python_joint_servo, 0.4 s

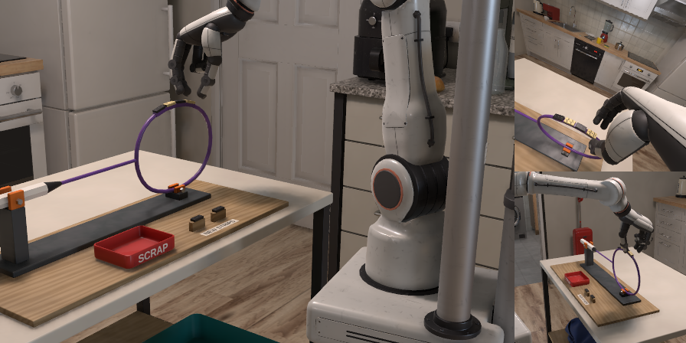R joints 30 3 94 13 63 -44, 616 -173 266, 5 24 -97, 99 -16 0, 32, tips 21 39 177, 34 93 178, 9 93 178, -14 57 94, -30 55 85. Torso joints 387. Base. Camera -267 1285 585, 42 -86 -29, -90 -44 1
arm.servo_j([0.520, 0.056, 1.645, 0.222, 1.094, -0.771])
arm.gripper.move(0.032)
arm.move_thumb(0.021, 0.039, 0.177)
arm.move_index(0.034, 0.093, 0.178)
arm.move_middle(0.009, 0.093, 0.178)
arm.move_ring(-0.014, 0.057, 0.094)
arm.move_little(-0.030, 0.055, 0.085)
torso.move(0.387)
base.move(0.000, 0.000, 0.000)

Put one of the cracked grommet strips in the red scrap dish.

arm.servo_j([0.506, 0.049, 1.687, 0.238, 1.044, -0.753])
arm.gripper.move(0.023)
arm.move_thumb(0.021, 0.044, 0.177)
arm.move_index(0.034, 0.088, 0.178)
arm.move_middle(0.009, 0.088, 0.178)
